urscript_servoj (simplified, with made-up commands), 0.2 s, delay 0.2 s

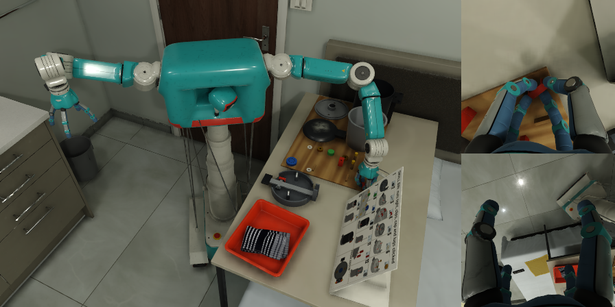R joints 54 104 -22 102 -66 116 114, 320 -495 450, 0 0 -100, 0 100 0, 126, tips 0 -73 123, 72 0 123, 0 72 123, -72 0 123. L joints 43 87 -80 81 -80 51 -9, 362 601 26, 0 -1 -100, 98 -18 1, 28, tips 0 19 123, 11 0 124, 0 -22 123, -12 0 124. Torso joints 495. Base. Camera 1357 -8 1239, -72 3 -70, 8 100 -3
right: servoj([0.9507, 1.8233, -0.3841, 1.7781, -1.1535, 2.0181, 1.9935])
right: rq_move(0)
right: set_thumb([0.000, -0.073, 0.123])
right: set_index([0.072, 0.000, 0.123])
right: set_middle([0.000, 0.072, 0.123])
right: set_ring([-0.072, 0.000, 0.123])
left: servoj([0.7566, 1.5125, -1.4041, 1.4175, -1.3922, 0.8819, -0.1644])
left: rq_move(199)
left: set_thumb([0.000, 0.019, 0.123])
left: set_index([0.011, 0.000, 0.124])
left: set_middle([0.000, -0.022, 0.123])
left: set_ring([-0.012, 0.000, 0.124])
set_torso([0.495])
set_base([0.000, 0.000, 0.0000])

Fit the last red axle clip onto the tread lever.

left: rq_move(235)
left: set_thumb([0.000, 0.012, 0.120])
left: set_index([-0.002, 0.000, 0.117])
left: set_middle([0.000, -0.012, 0.119])
left: set_ring([-0.002, 0.000, 0.118])
set_base([0.000, 0.000, 0.0002])
